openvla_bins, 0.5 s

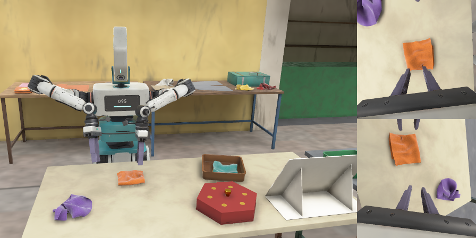R -414 204 1617, 13 99 -8, -10 -7 -99, 32. L -198 218 1651, -7 99 9, -23 -10 97, 42. Base. Camera 1606, 4 -95 -30

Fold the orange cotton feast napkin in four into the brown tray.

78 134 69 138 181 116 78 116 137 96 159 130 123 94 128 128 128
